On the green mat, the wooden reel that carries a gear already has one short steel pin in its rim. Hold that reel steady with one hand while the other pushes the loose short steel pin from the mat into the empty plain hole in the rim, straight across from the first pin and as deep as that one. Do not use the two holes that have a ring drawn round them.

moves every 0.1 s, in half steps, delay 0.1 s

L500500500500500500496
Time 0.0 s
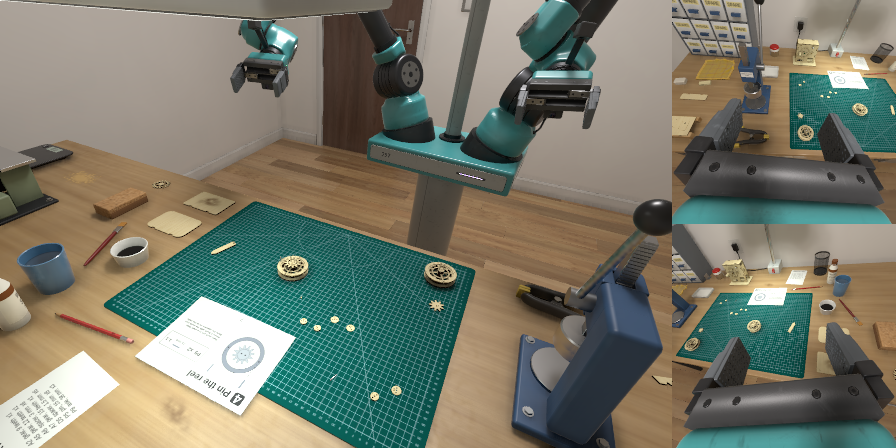C533 R450548464478533408403498522094 L592542398456532416414512549094

R502504492500496500500 L493504496
R507510481500492500500 L484510488504502498495
R513520466499486497500 L466520475508504495500
R521528449499478497500 L449530460510506492496
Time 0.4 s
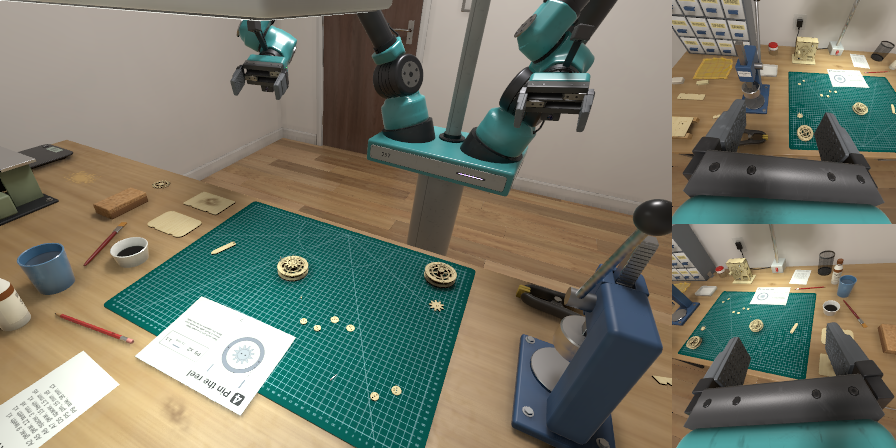C533 R451549461482533407402498518094 L589543396456535417414512550086

R526540429501470498500 L431540448512510491500
R531548416501464498500 L424544441514510492495
R534556408501460498500 L418550438514510492500
R536560408503458499500 L417552437514512492496
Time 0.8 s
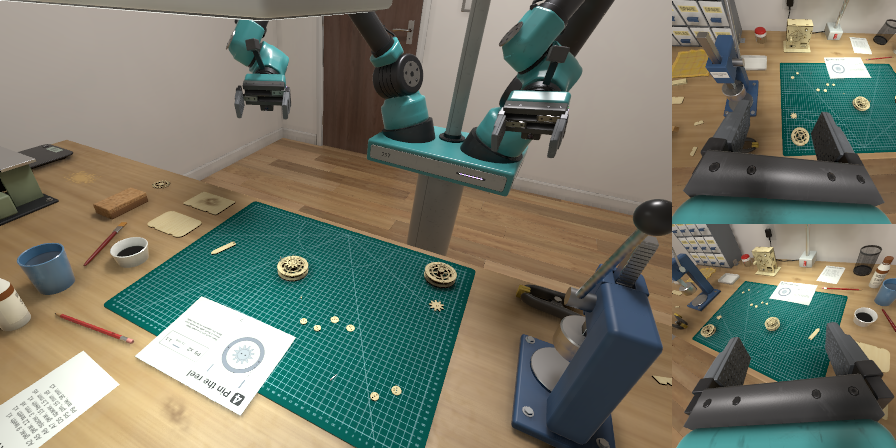C533 R458560442509534406400500490094 L572554382453546425419512558077

R534560411504460500500 L415552436513512494500
R533558417507464500500 L417552437512512495496
R530560422507468500500 L417554437512512495500
R529562424508470502500 L417556437511512497496
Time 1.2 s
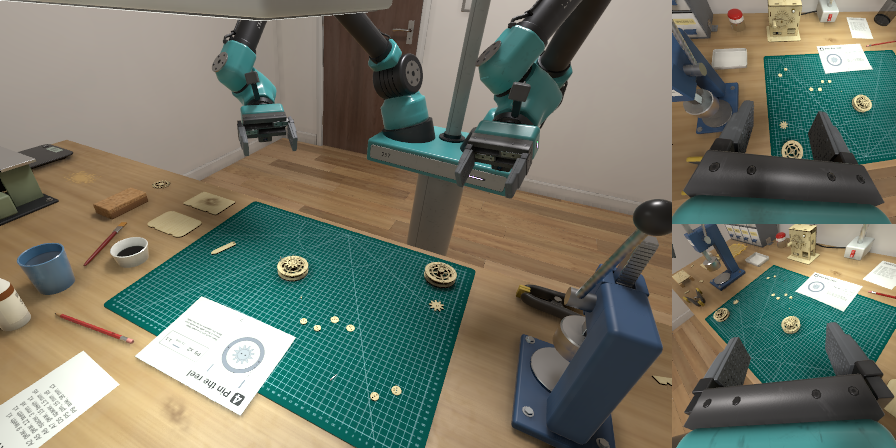C533 R465573424535538414407501463094 L553566368449555434425509566069

R527562427507472504500 L419556440508512498500
R524556435507476504500 L426552444507510500495
R522558439509476505500 L428552445506510501500
R522560436509476508500 L429552446506510501496
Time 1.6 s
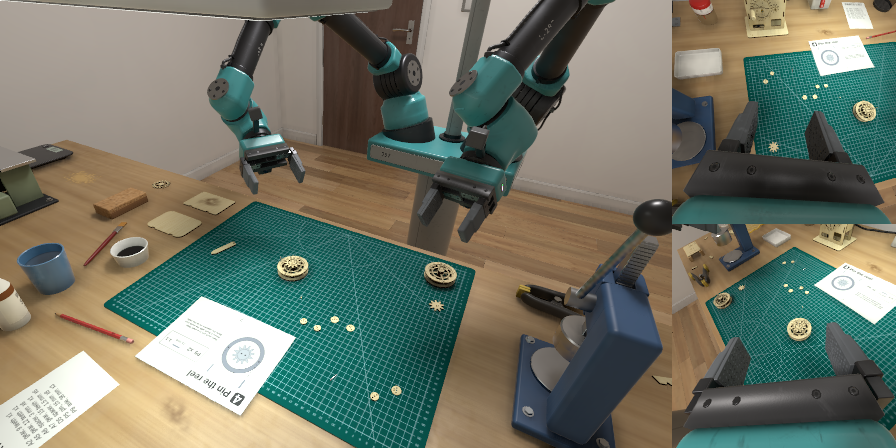C533 R471586409550544425417501445094 L537578356444560442431506572060

R522566432509478508500 L429554446506510501500
R524564433511480509500 L431550448502510504496
R521564438510482511500 L430554445502510504500
R519552448508484510500 L431552448502510504500
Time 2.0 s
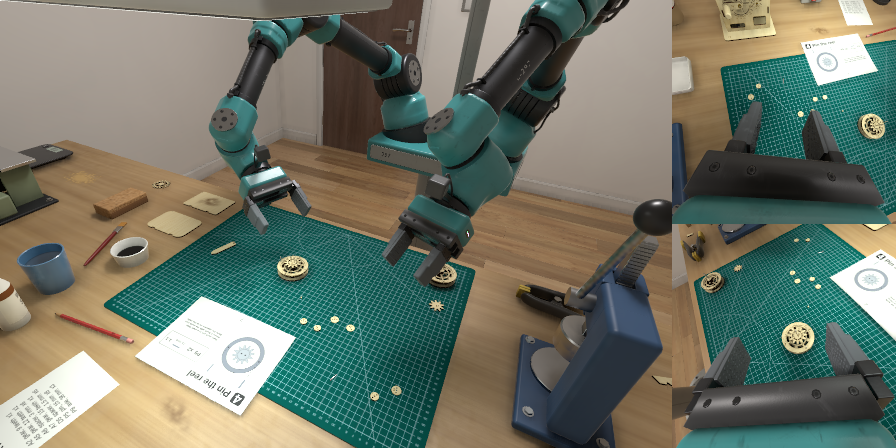C533 R475600394558553438426501432094 L522590344439561448437502577052

R514542462505488508500 L429552446500510504500
R508526475504494505500 L431552448499510506500
R505516484502496504500 L433552449498510508500
L441544454495508509500
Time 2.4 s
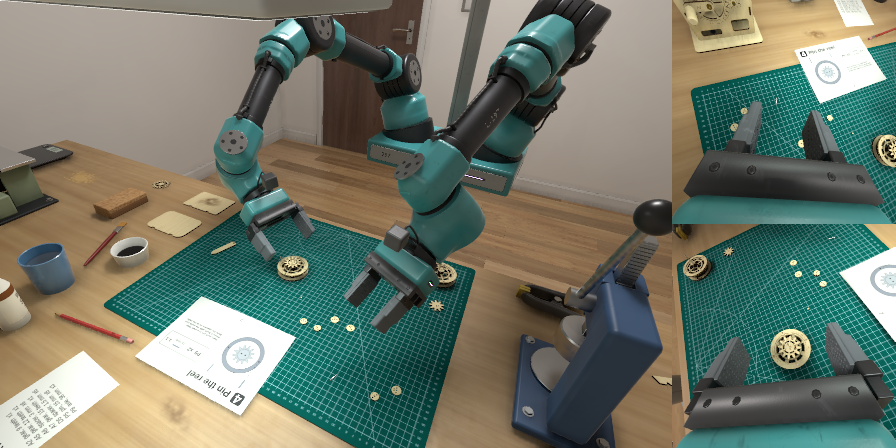C533 R478607388559558444431500427094 L507603333433558453443500582052

R500502500500500500500 L452534462494506506500
R499500502 L469522474497504505500
L483510485498502503500
L494504494
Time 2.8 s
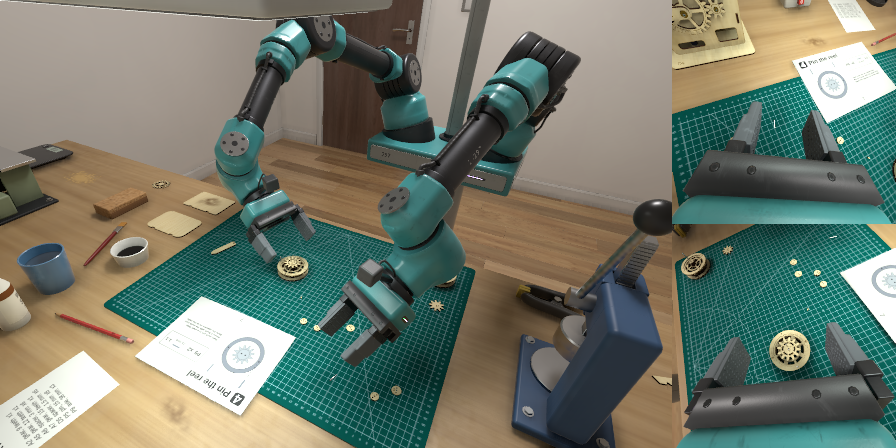C533 R478607388559558444431500427094 L500608328430555454446500584052

hold
hold
R501510498500500500495 L499508497500500500490
R503520495500500500491 L497520493500500500481
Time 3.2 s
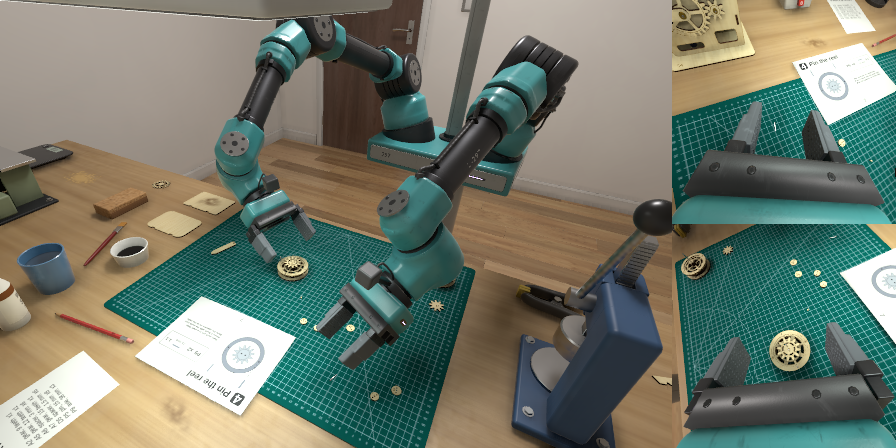C533 R478608388559558444431500427089 L500609327430554454446500584051

R506532494 L493530491
R507536492500500500495 L494534490500500500483
R504536493 L494538490
R502528497500500500496 L494534490
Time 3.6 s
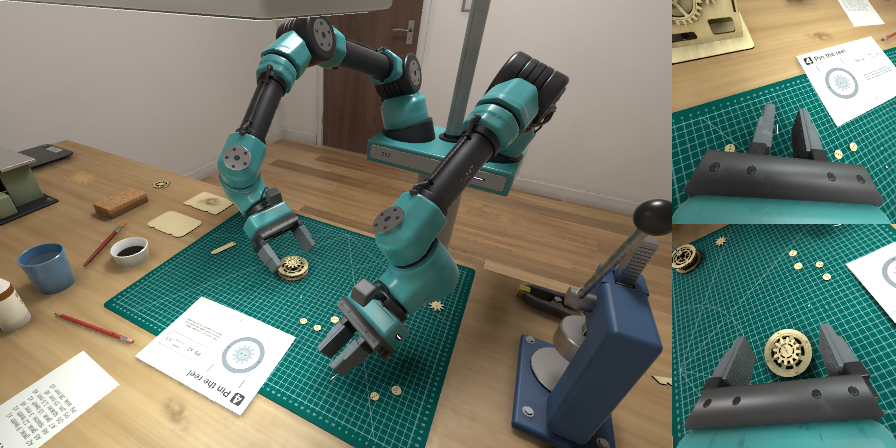C533 R479615386560558444431500427080 L499616325430555454446500584024

R500520500 L496526495
R500514500 L499518497
L499510497
R500502500 L500508500
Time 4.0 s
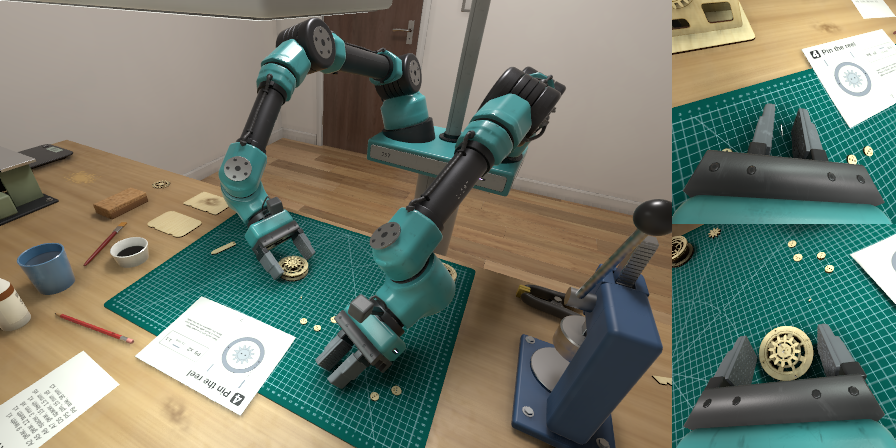C533 R479618386560558444431500427076 L498620324430554454445500584024

L499506502
hold
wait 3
L501500503
L501494503
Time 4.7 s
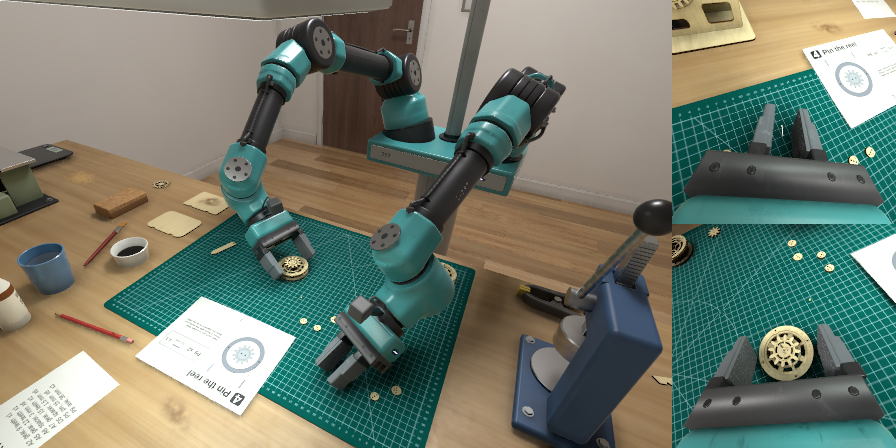C533 R479618386560558444431500427076 L498620324430554454445500584024

L500492504
L501494505
L502502504
L502508501
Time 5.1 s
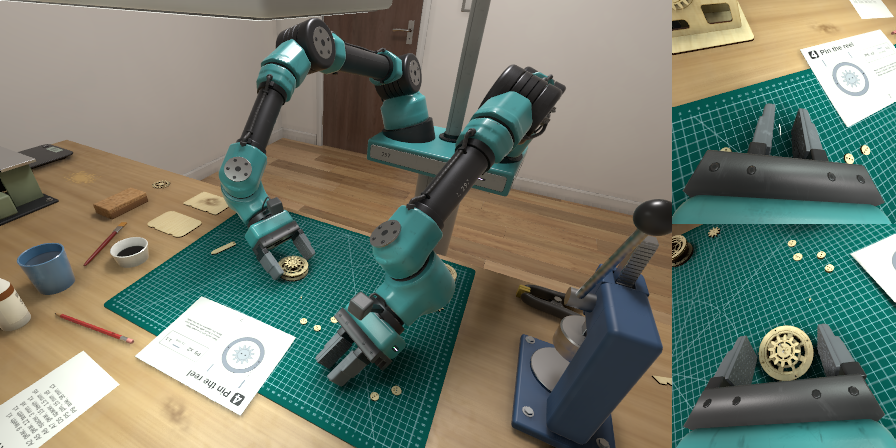C533 R479618386560558444431500427076 L498619325430555454446500584024

L499510502
L500506500
hold
hold
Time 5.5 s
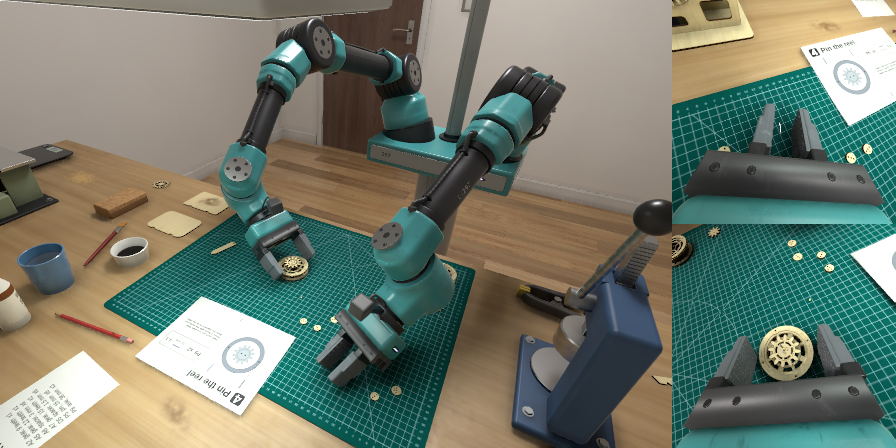C533 R479618386560558444431500427076 L498620325430554454446500584024

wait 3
R500500500500500500494 L499504502500500500494
hold
R500500500500500500494 L500504500502500501494
R500500500500500500494 L500506500503500499494
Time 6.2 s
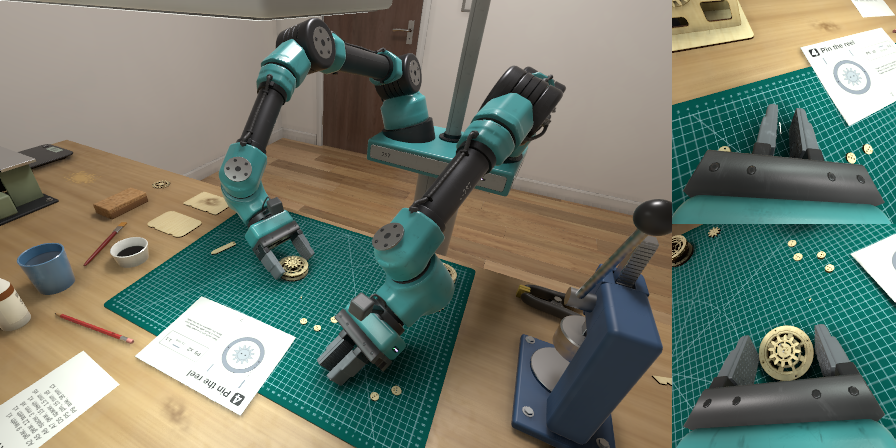C533 R479618386560558444431500427070 L498620325430554454446500584018

R500500500500500500494 L500506500501500498495
R498500499500500500494 L499506502500500500496
L501504503500500500497
R500500500 L501504503500500500497
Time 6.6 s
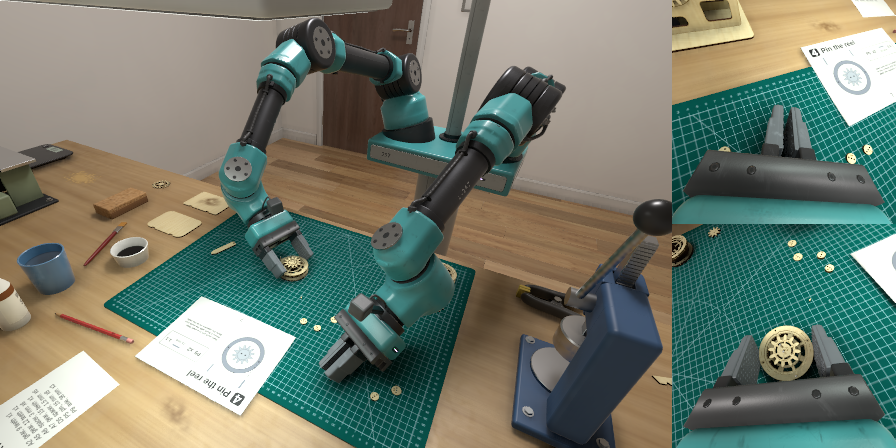C533 R479618386560558444431500427063 L498620325430554454445500584004

hold
L500506500
hold
L500506500501500498497
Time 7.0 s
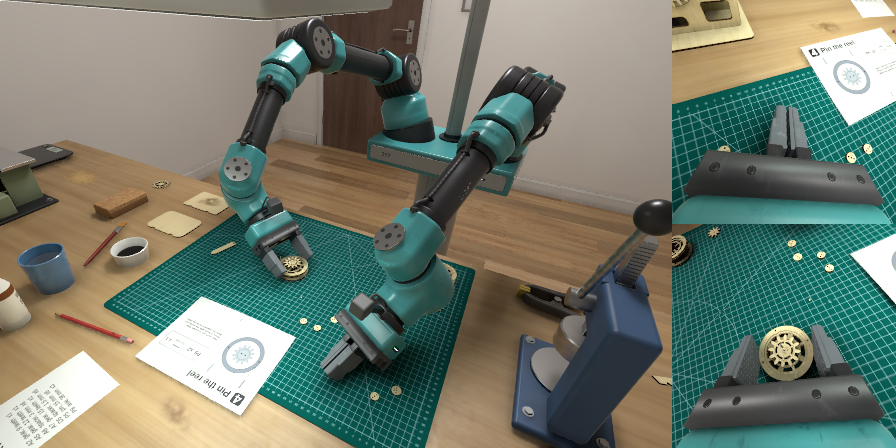C533 R479618386560558444431500427063 L498620326430554454445500584001

hold
hold
L500498500
L500492500
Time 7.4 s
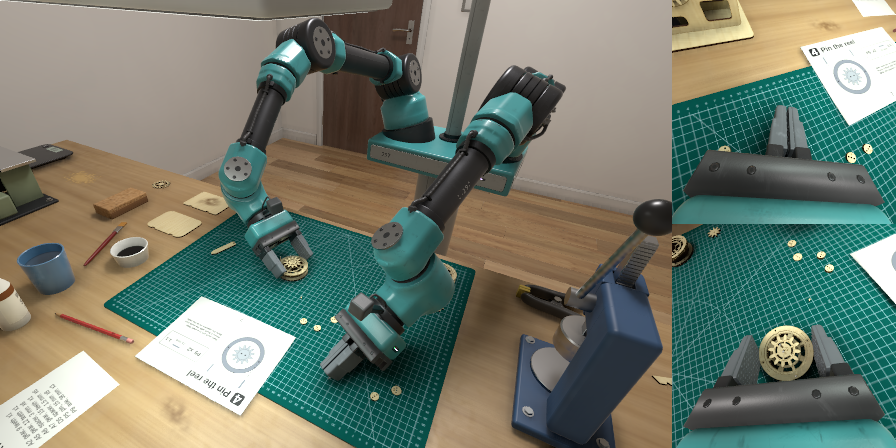C533 R479618386560558444431500427063 L498620326430554454446500584001

L498480503497504498500
L498472508492510493500
L499472513487518487500
L498478520480526483500
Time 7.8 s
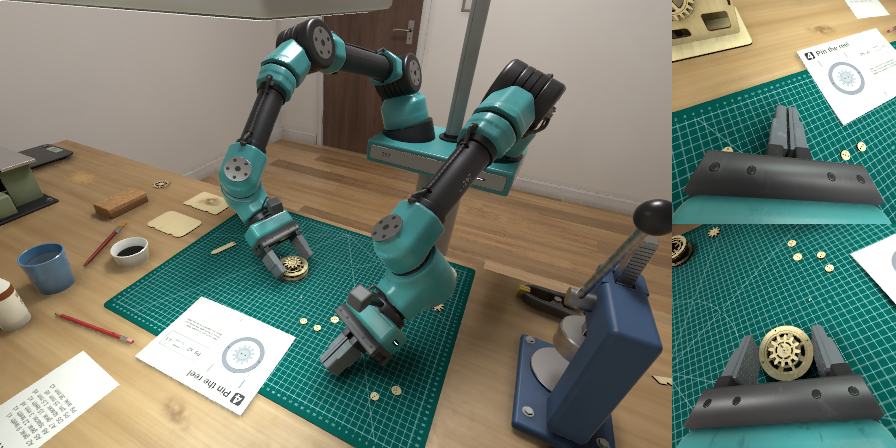C533 R479618386560558444431500427063 L498616327429555456450506587001

L498482527472536476500
L497486533465544472500
L496488535464548471500
L496490535462550473500
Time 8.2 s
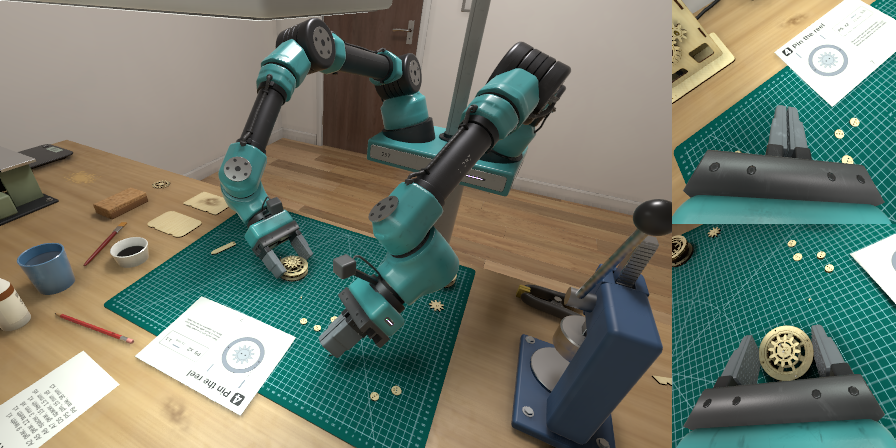C533 R479618386560558444431500427063 L498612332428558462474529592001

L497490533466548475500
L498490531467546478500
L494492534465548477500
L497492533462550478500
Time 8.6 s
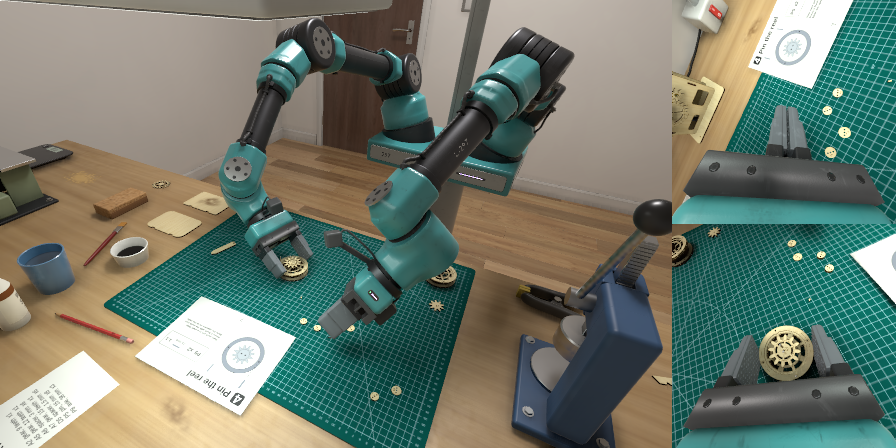C533 R479618386560558444431500427063 L497610340428564473520556580001

L496492535462552478500
L497492536463552480500
L496494535463554480500
L497494533463554480500
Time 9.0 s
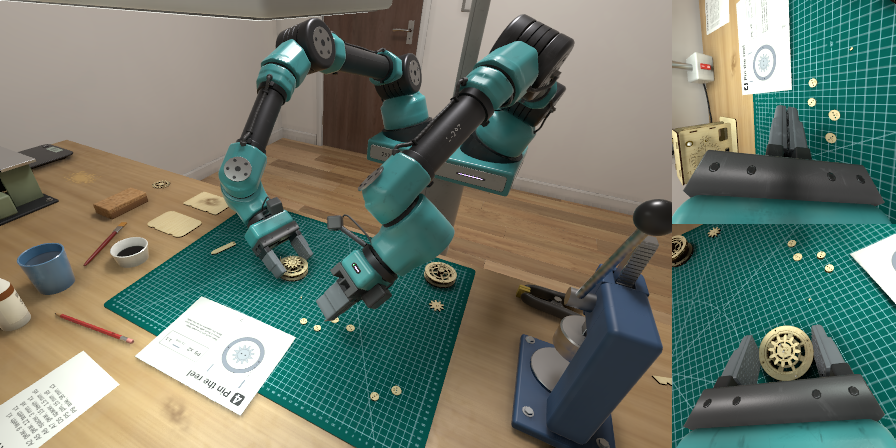C533 R479618386560558444431500427063 L496608348430569482556569547001

L496496535464556483500
L497496536465556484500
L498498534467552485500
L498498531469550486500
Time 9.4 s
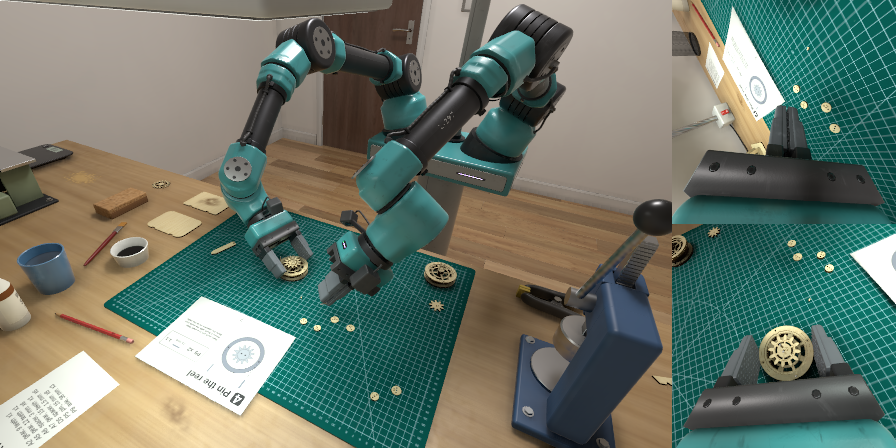C533 R479618386560558444431500427063 L495607355434575491575566500001

L498500531469554486500
L497500533468558488500
L497500533468558488500
L498502534468558488500
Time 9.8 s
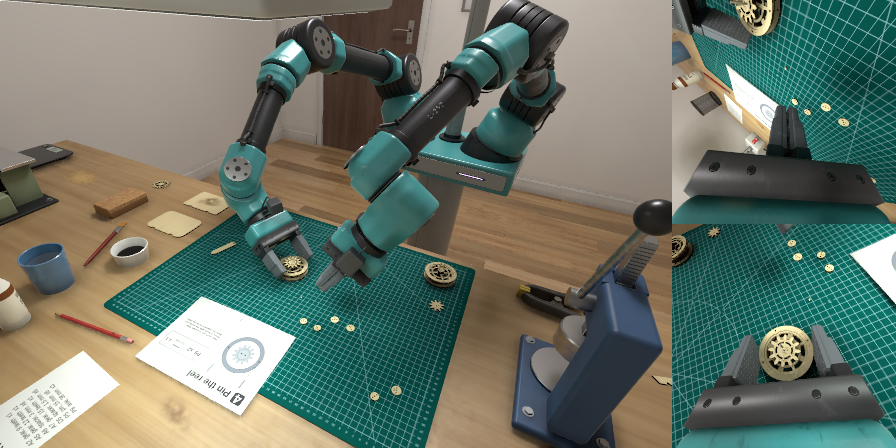C533 R479618386560558444431500427063 L494607361439579497573555460001

L498502534471556490500
L498504531473554491500
L498504531473558491500
L498504531472560493500
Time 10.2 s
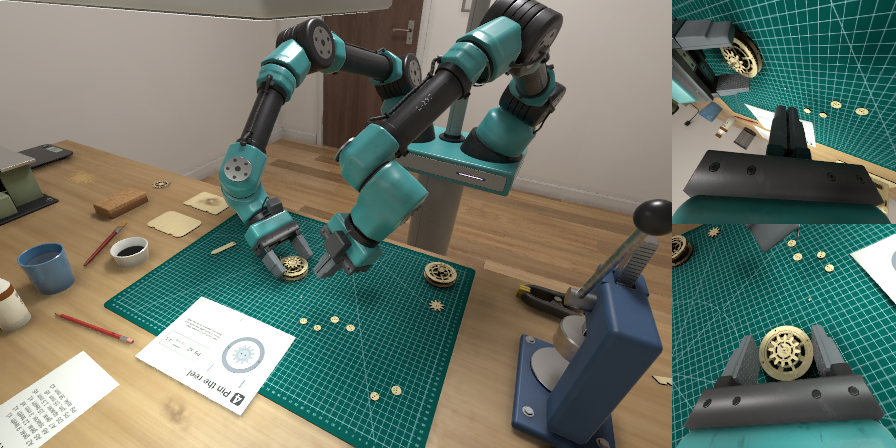C533 R479618386560558444431500427063 L494608369447584504546534418001

L498506534472562493500
L498506534475562492500
L498508534475562492500
L496506530478558494500
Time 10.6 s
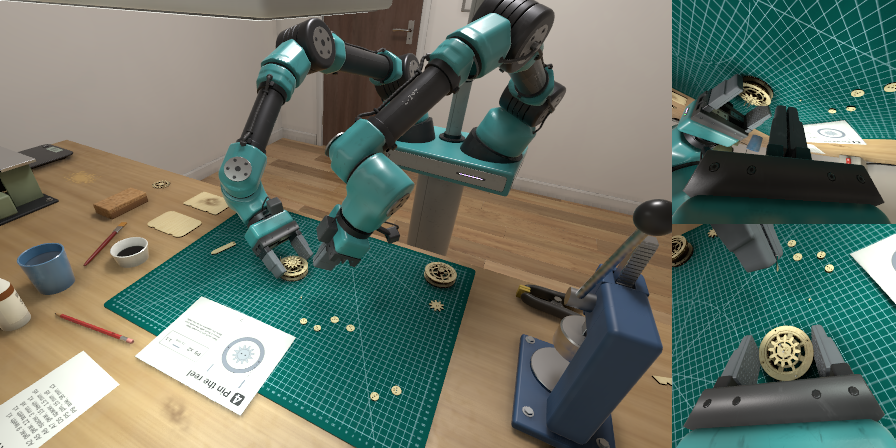C533 R479618386560558444431500427063 L494609376455589510504513401001

L493508528482550494500
L489512522486538496500
L486512515492522498500
L487512511496510500500
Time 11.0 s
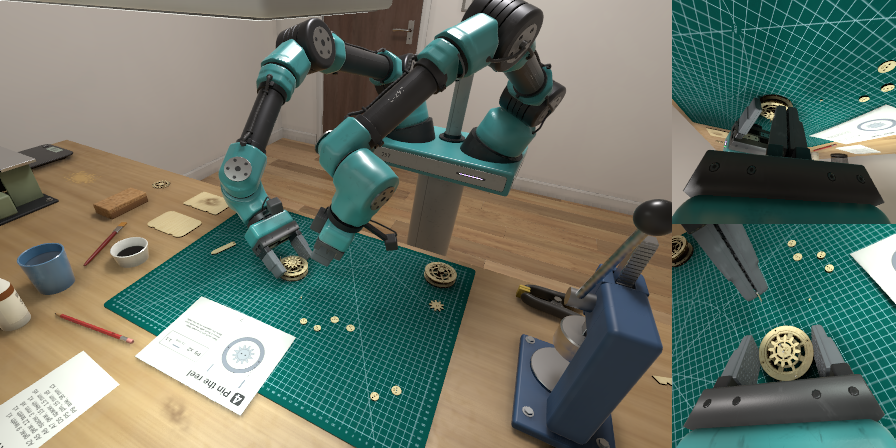C533 R479618386560558444431500427063 L492611382462592512473502404001

L490510506
L493508503
hold
L498500499
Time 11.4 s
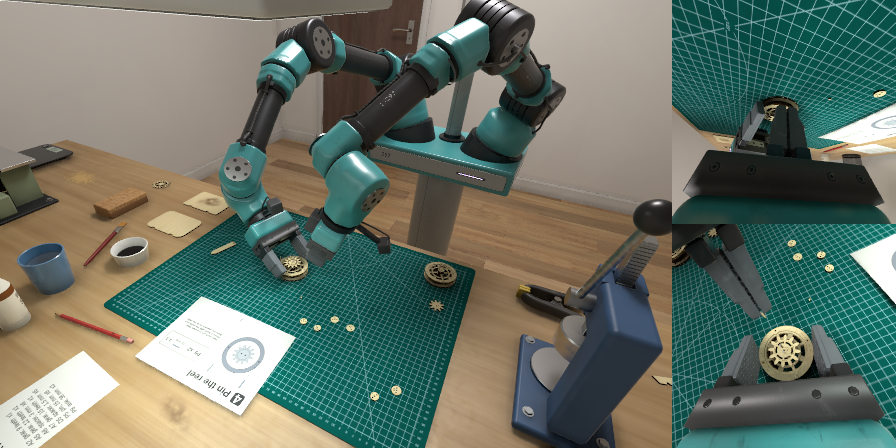C533 R479618386560558444431500427063 L490613383463592512469500405001

hold
L500500500
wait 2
L499502502
L497504501
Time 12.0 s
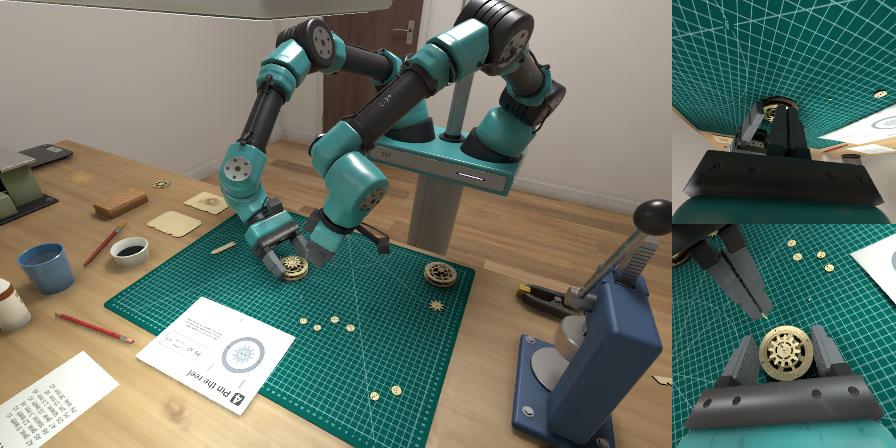C533 R479618386560558444431500427063 L490613383463592512469500405001

L496508502
L496508502
L497510501
L497508501
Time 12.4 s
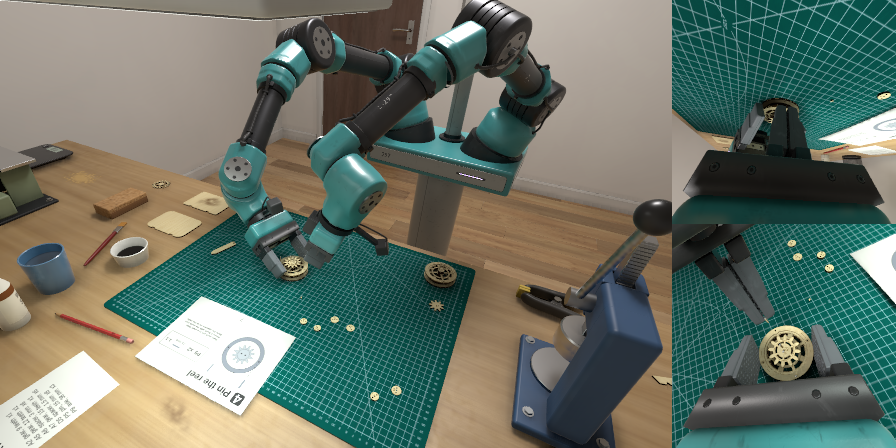C533 R479618386560558444431500427063 L489614384463592512469500405001

L500506500
L500504500
hold
hold
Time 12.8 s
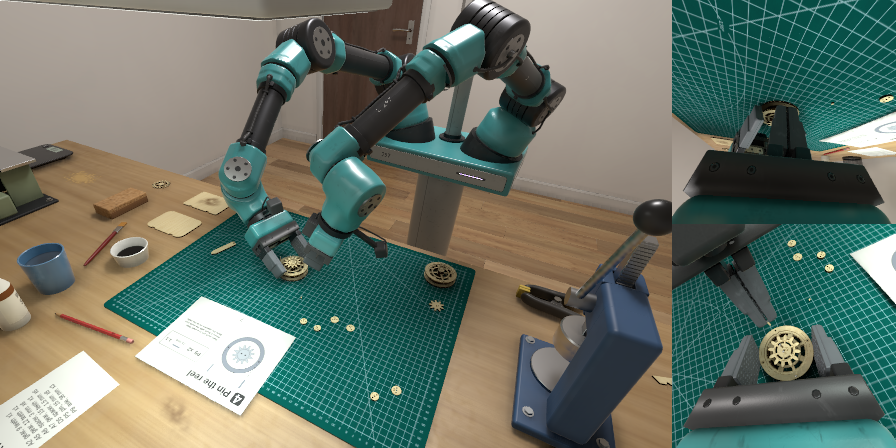C533 R479618386560558444431500427063 L489616384463592512469500405001

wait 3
L500508500497498501500
L498514499
L500516500497498501500
L501512498
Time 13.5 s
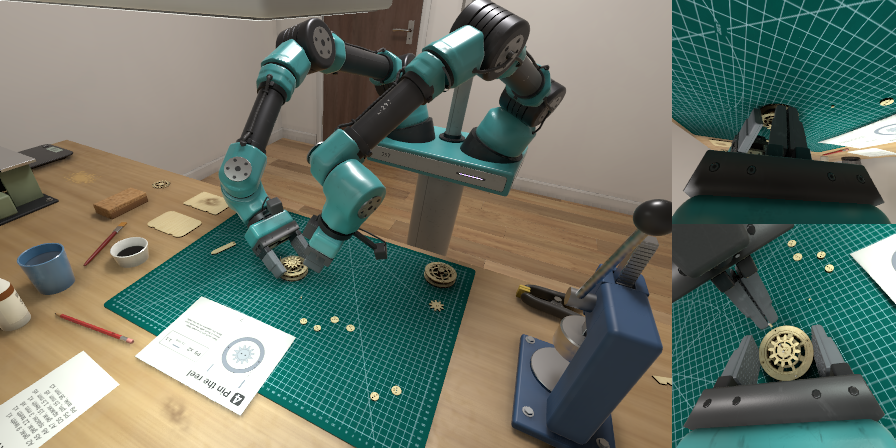C533 R479618386560558444431500427063 L489618383462592511470499405001

L500510500
L500508500
L500504500
hold
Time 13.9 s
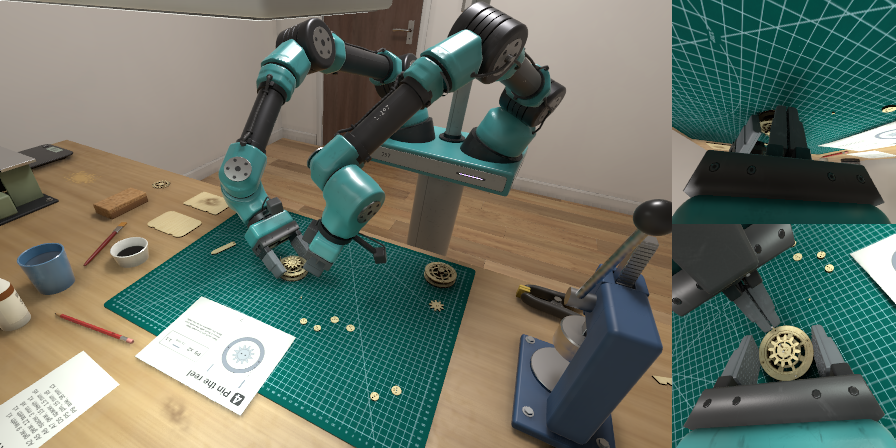C533 R479618386560558444431500427063 L489619383462592510470498405001

hold
L497502501
L496502500
hold
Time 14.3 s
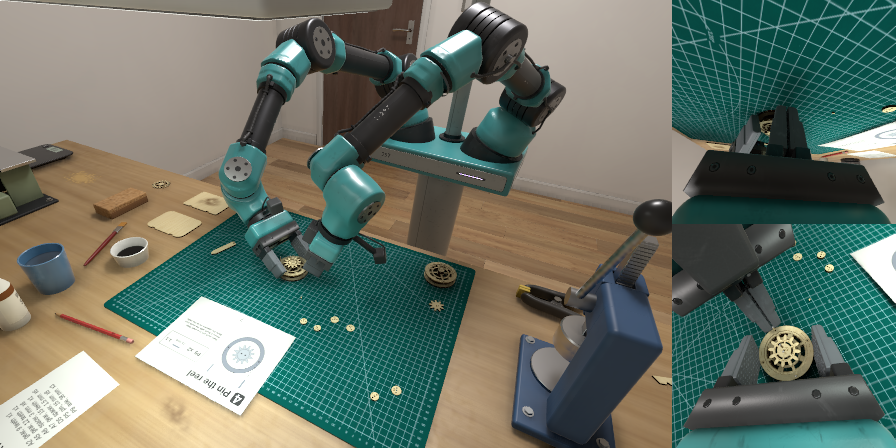C533 R479618386559558444431500427063 L488619383462592510470498405001

L497502501
L498502499
L497502498
hold
L500502500
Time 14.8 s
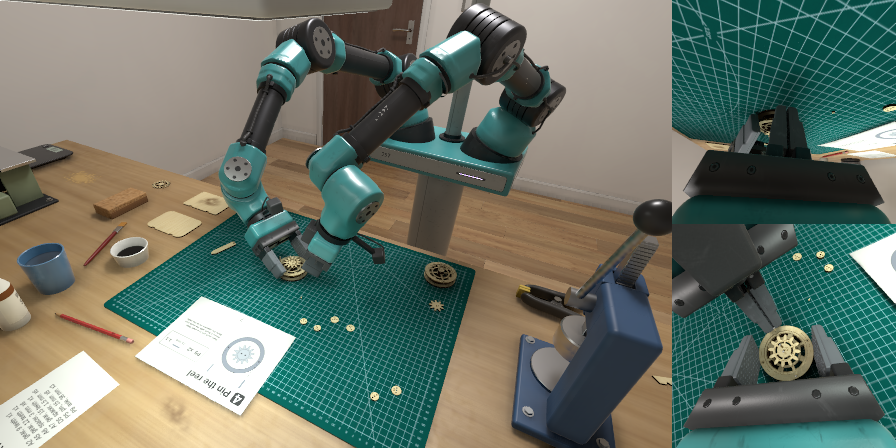C533 R479618386559558444431500427063 L488619383462592510470498405001

L501502503
L501502505
L501502505501500503500
L499502502503500507500
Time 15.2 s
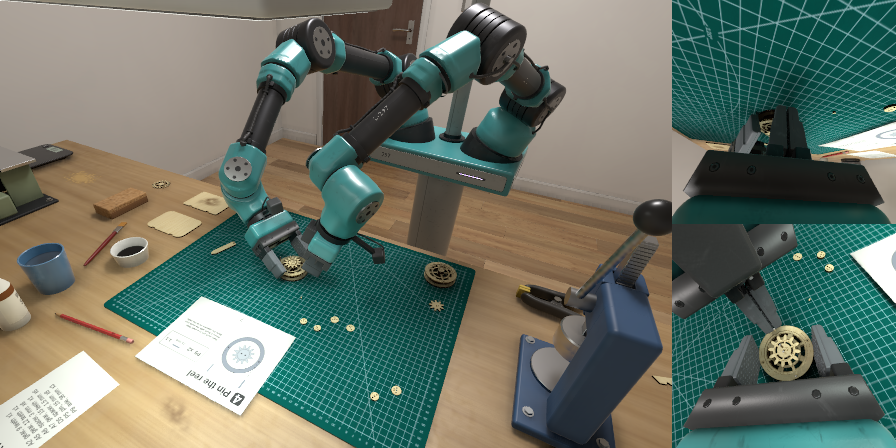C533 R479618386560558444432500427063 L488620384462592510470498405001

L498502499505500512500
L499502497504500516500
L501502498506500517500
L501504498506500517500
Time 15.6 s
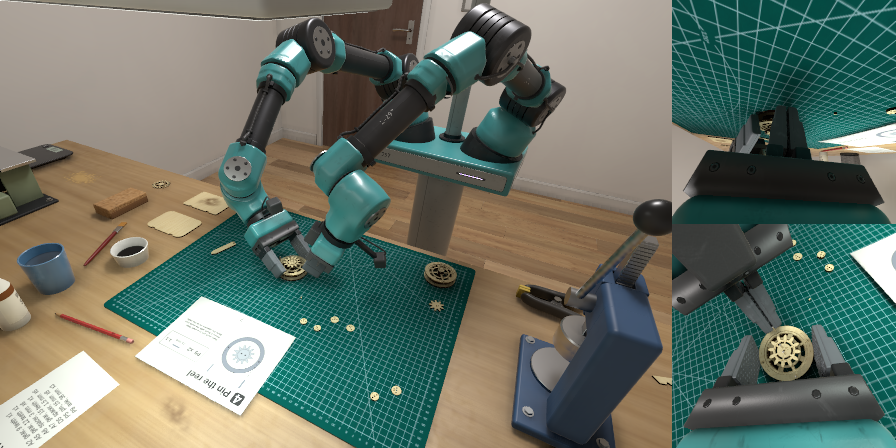C533 R479618386560558444431500427064 L488620384454588512471498404001

hold
L500502500501500503500
L500502500
hold
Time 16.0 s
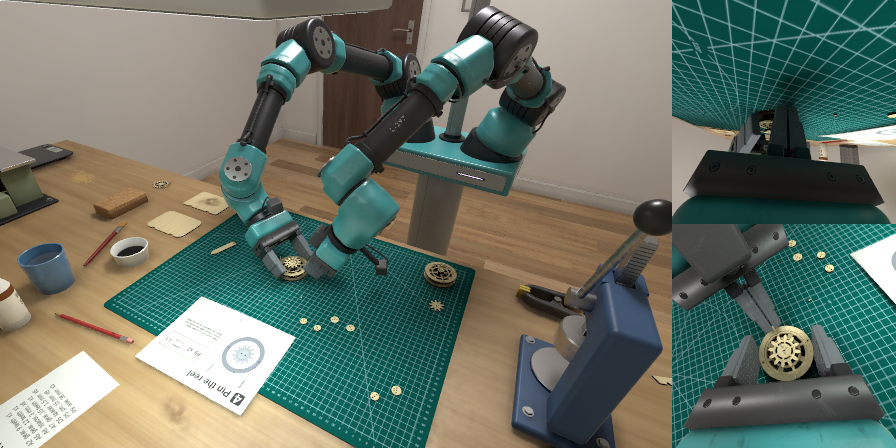C533 R479618386559558444431500427063 L488621384447584515471498404000

hold
L500502500500500500510
L500500500500500500509
hold
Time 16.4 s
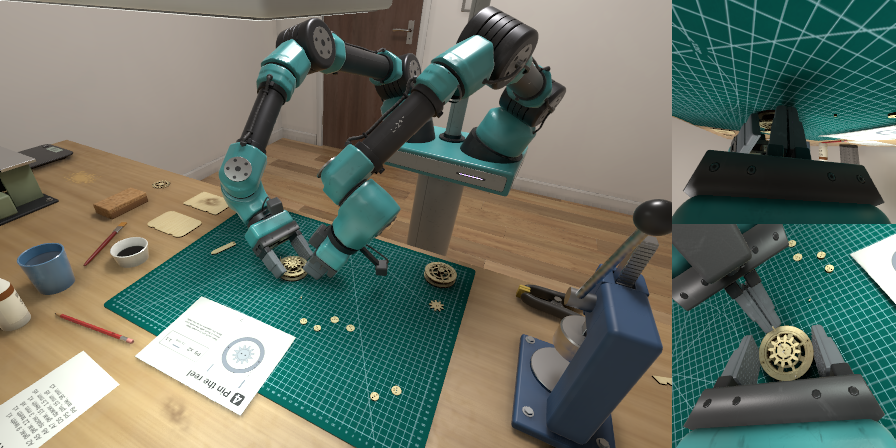C533 R479618386560558444431500427063 L488621384447584515471498404007

hold
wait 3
L501496498
R500500500500500500513 L504492498500500500505
L507486497
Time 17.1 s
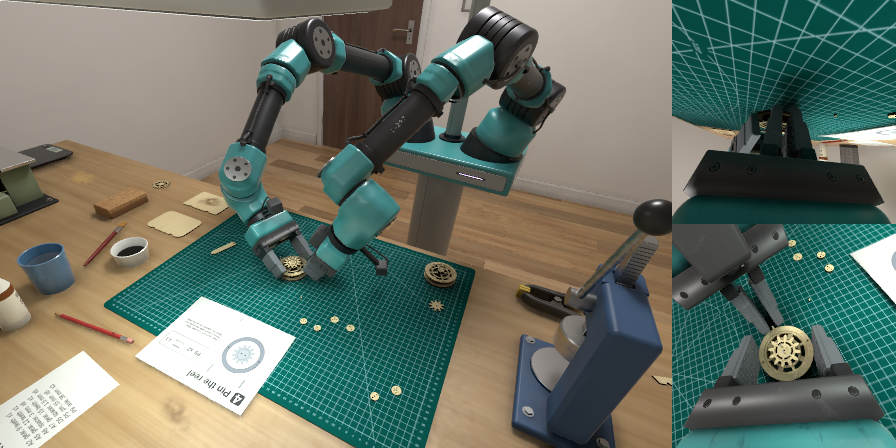C533 R479618386560558444431500427063 L488620383447584515471498404009

L511478497500500500506
L516468496
R499498502 L520456493500500500513
R496496502 L524448491
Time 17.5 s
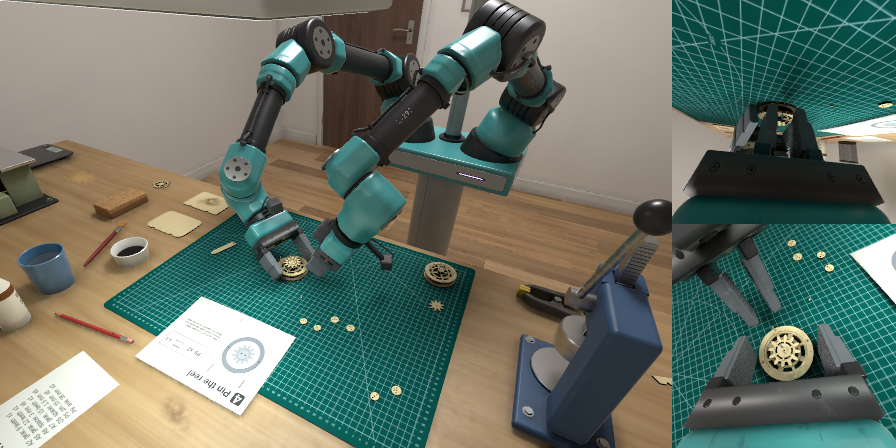C533 R479618386560558444431500427076 L491616383447584515471498404018

R494490506 L526446492500500500515
R489484510 L525452494
R485476514500500500504 L519462495500500500505
R484468516 L513474494
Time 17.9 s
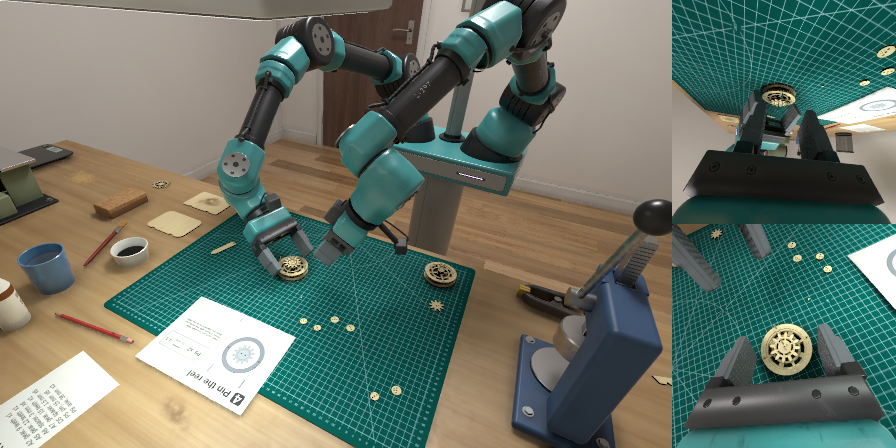C533 R477615388559558444431500427076 L497603381447584514471498404045

R483458518500500500509 L507488497
R479450520
R477446519500500500505 L500498500
R481452517
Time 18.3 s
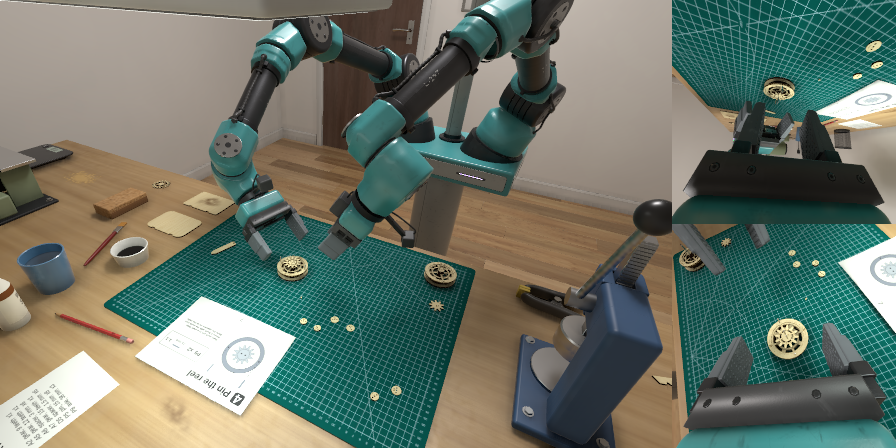C533 R473606392559558444431500427091 L498601380447584514471498404045

R487464513
R490476508
R494486506
hold
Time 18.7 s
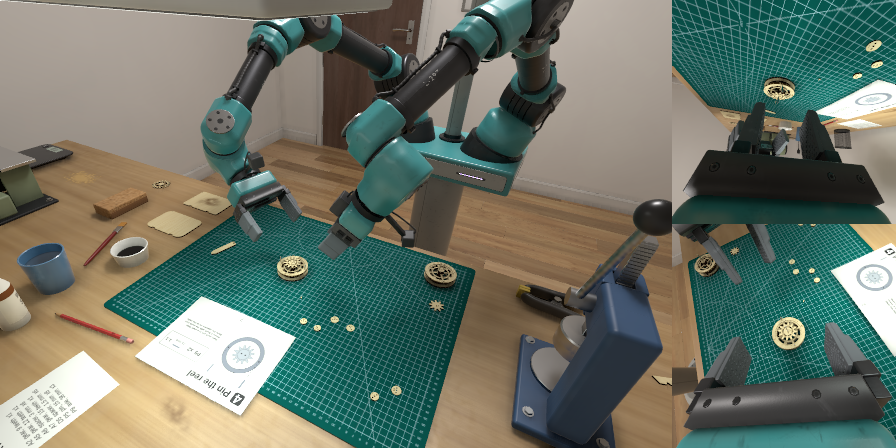C533 R470599395559558444431500427092 L498601380447584514471498404045

hold
hold
hold
hold
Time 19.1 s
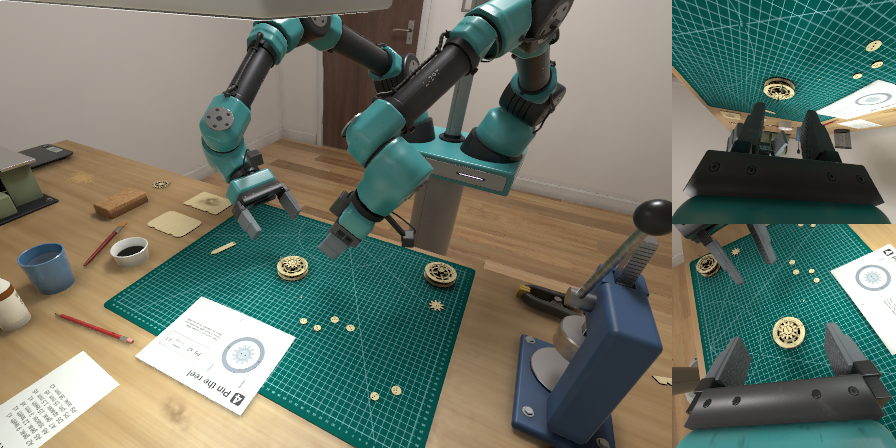C533 R470598395559558444431500427092 L498601380447584514471498404045

hold
hold
hold
hold
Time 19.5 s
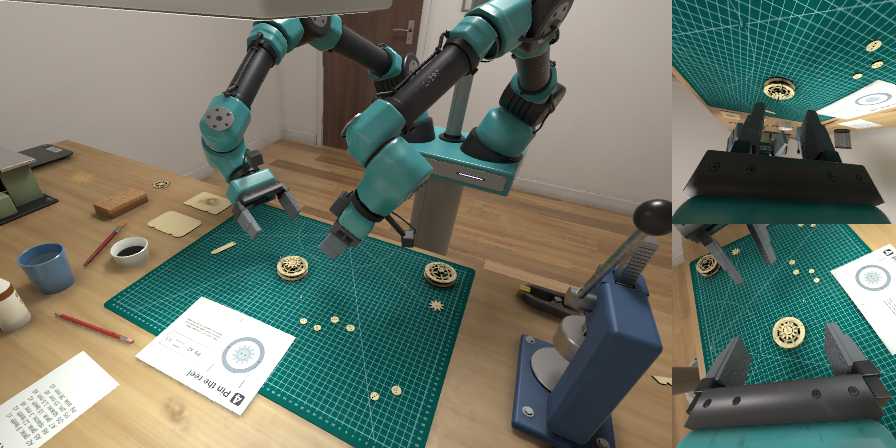C533 R470598395559558444431500427092 L498601380447584514471498404045

hold
hold
hold
hold
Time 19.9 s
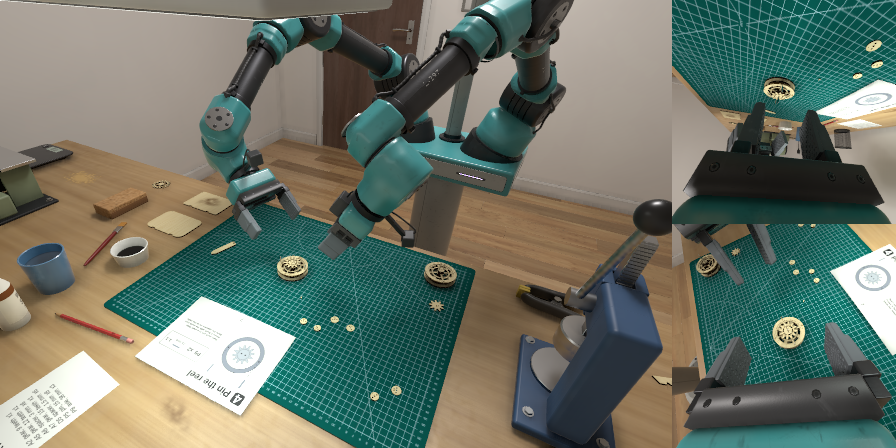C533 R470598395559558444431500427092 L498601380447584514471498404045

done
